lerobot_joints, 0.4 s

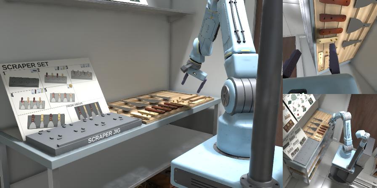R joints 46 25 2 113 31 37 -17, 464 -307 145, 43 7 -90, 84 32 43, 72. Torso joints 523. Base. Camera -248 843 363, 64 -74 -20, -76 -65 0
{"j1.pos": 46.3, "j2.pos": 25.5, "j3.pos": 1.7, "j4.pos": 113.0, "j5.pos": 30.8, "j6.pos": 37.2, "j7.pos": -16.9, "grip.pos": 100, "t1.pos": 522.7, "forward.pos": 0.0, "left.pos": 0.0, "turn_left.pos": 0.0}

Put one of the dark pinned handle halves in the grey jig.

{"j1.pos": 55.9, "j2.pos": 29.4, "j3.pos": 18.1, "j4.pos": 114.8, "j5.pos": 44.0, "j6.pos": 24.6, "j7.pos": 7.2, "grip.pos": 100, "t1.pos": 522.5, "forward.pos": 0.0, "left.pos": 0.0, "turn_left.pos": 0.0}
